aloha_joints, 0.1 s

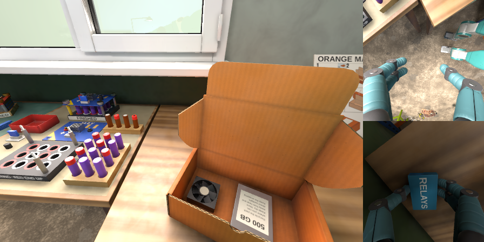R joints -42 38 71 38 66 -77 -121, -328 -715 19, -4 -2 -100, 96 26 -4, 51, tips 0 -34 145, 12 34 146, -12 34 147. L joints 68 51 -58 129 71 -92 93, 355 101 142, 6 -11 -99, -99 -11 -4, 67, tips 0 43 145, 12 -42 146, -12 -41 146. Torso joints 458. Base. Head -46 30. Camera 170 -65 309, 60 -62 -50, -72 -70 0
[1.191, 0.898, -1.004, 2.245, 1.233, -1.608, 1.616, 0.53, 0.000, 0.043, 0.145, 0.012, -0.042, 0.146, -0.012, -0.041, 0.146, -0.740, 0.657, 1.243, 0.669, 1.151, -1.343, -2.106, 0.40, 0.000, -0.034, 0.145, 0.012, 0.034, 0.146, -0.012, 0.034, 0.147, 0.458, 0.000, 0.000, 0.000, -0.800, 0.523]

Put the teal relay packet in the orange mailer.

[1.191, 0.899, -1.004, 2.245, 1.233, -1.608, 1.616, 0.54, 0.000, 0.043, 0.145, 0.012, -0.042, 0.146, -0.012, -0.042, 0.146, -0.746, 0.654, 1.245, 0.682, 1.153, -1.349, -2.099, 0.28, 0.000, -0.026, 0.144, 0.012, 0.027, 0.146, -0.012, 0.027, 0.146, 0.458, 0.000, 0.000, 0.000, -0.799, 0.523]
